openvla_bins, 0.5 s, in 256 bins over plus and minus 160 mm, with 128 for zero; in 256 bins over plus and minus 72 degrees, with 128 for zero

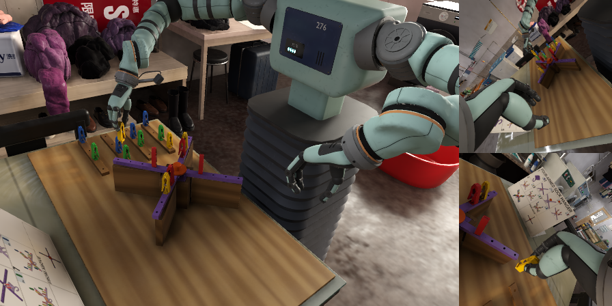R -306 -77 965, -11 83 55, -40 47 -79, 5, tips 13 27 105, 13 53 105, 6 37 54. L 139 64 581, -9 82 56, 85 36 -39, 31, tips 12 -18 104, 18 -61 105, 4 -62 105. Base. Camera 703, 9 -83 -55

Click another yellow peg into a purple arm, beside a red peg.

177 164 104 130 110 116 0 128 128 128 128 128 128 128 128 128 128 128 128 128 128 128 98 128 128 128 128 128 128 128 128 128 128 128 128
